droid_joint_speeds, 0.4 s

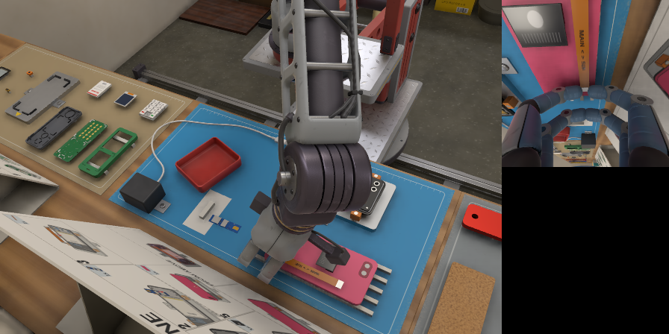R joints -29 43 85 -21 65 41, 870 218 824, 0 -38 -93, 100 0 0, 6, tips 18 -11 131, 18 11 131, -18 6 130, -18 -5 130. Torso joints 294. Camera 1123 427 1404, -50 -42 -76, -52 84 -12

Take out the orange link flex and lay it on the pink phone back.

[0.00, 0.00, 0.00, 0.00, 0.00, 0.00, 0.97, 0.000, -0.022, 0.013, 0.000, 0.031, 0.018, 0.000, 0.028, 0.018, 0.000, -0.027, 0.019, 0.000]
